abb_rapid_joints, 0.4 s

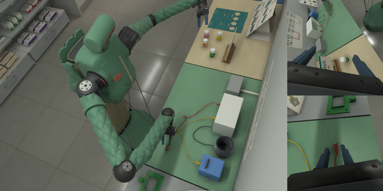R joints 85 39 -114 128 -120 112 167, 563 -215 57, 19 -65 -74, -96 -28 0, 34. L joints -26 56 57 109 -64 101 -124, 454 687 296, 31 -71 -63, -61 36 -71, 110. Torso joints 742. Base. Camera 967 -737 1649, -38 41 -83, 87 48 -16
T_ROB_R: MoveAbsJ [85.1,38.6,-114.4,127.6,-120.2,112.2,167.1], vmax, fine, tool0;
T_ROB_R: g_MoveTo 34.1;
T_ROB_L: MoveAbsJ [-26.1,55.8,57.0,108.9,-64.0,101.3,-124.4], vmax, fine, tool0;
T_ROB_L: g_MoveTo 110.0;
Set_torso [742.4];
Set_base [0.0,0.0,0.0];

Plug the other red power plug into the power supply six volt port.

T_ROB_R: MoveAbsJ [83.3,40.0,-116.1,126.1,-124.1,109.4,165.5], vmax, fine, tool0;
